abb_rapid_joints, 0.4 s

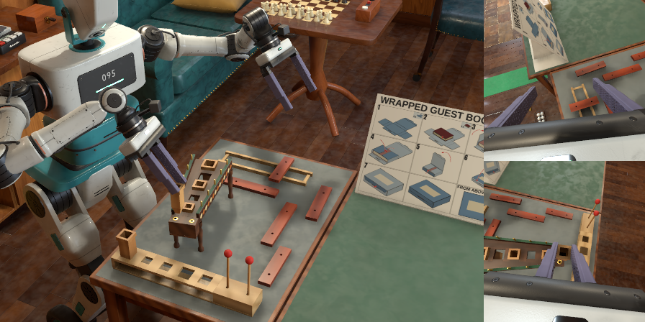R joints 89 44 -68 112 -109 86 46, 544 -137 235, 55 20 -81, 34 -94 0, 30. L joints 55 62 -22 113 -118 99 34, 534 391 250, 61 5 -79, 9 -100 0, 128. Torso joints 293. Base. Camera 1513 -1022 1196, -54 63 -57, 76 64 -1
T_ROB_R: MoveAbsJ [88.9,44.2,-67.8,112.3,-108.6,85.6,45.6], vmax, fine, tool0;
T_ROB_R: g_MoveTo 29.7;
T_ROB_L: MoveAbsJ [55.2,62.3,-22.1,112.5,-118.1,99.3,33.9], vmax, fine, tool0;
T_ROB_L: g_MoveTo 128.0;
Set_torso [292.8];
Set_base [0.0,0.0,0.0];

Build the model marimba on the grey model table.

T_ROB_R: MoveAbsJ [89.1,34.5,-69.5,114.2,-110.8,87.2,52.2], vmax, fine, tool0;
T_ROB_R: g_MoveTo 21.7;
T_ROB_L: MoveAbsJ [55.2,62.3,-22.0,112.5,-118.0,99.2,33.9], vmax, fine, tool0;
